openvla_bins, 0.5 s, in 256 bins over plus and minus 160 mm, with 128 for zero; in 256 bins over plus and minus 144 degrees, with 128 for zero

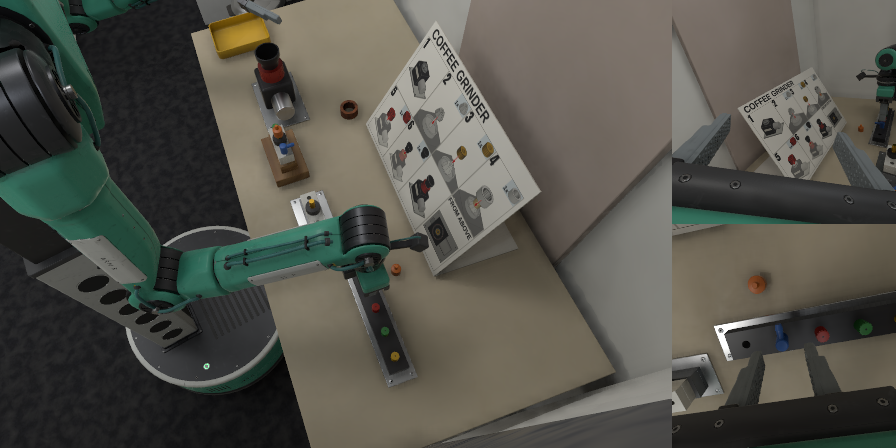R 59 105 910, 7 43 90, 31 85 -43, 43. L -88 -452 920, 83 51 -23, -52 85 2, 110. Base. Camera 944, -6 -44 -90

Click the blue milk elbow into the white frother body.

129 131 137 128 128 128 92 128 128 128 128 128 128 255 128 128 128
